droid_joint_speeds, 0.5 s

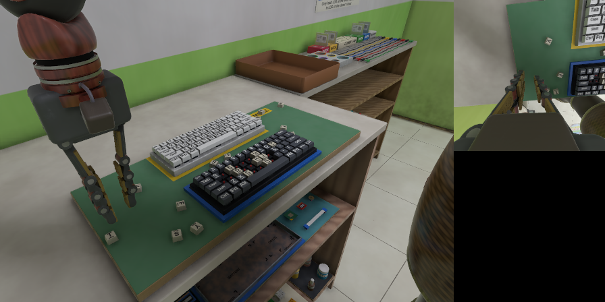R joints -58 36 25 72 0 47 52, 390 580 90, 0 -1 -100, 12 -99 1, 22. Torso joints 257. Camera 45 595 364, 72 -43 -54, -53 -85 -3

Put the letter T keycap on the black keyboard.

[-0.04, 0.18, -0.01, -0.14, 0.00, -0.02, 0.05, 0.83, 0.000]
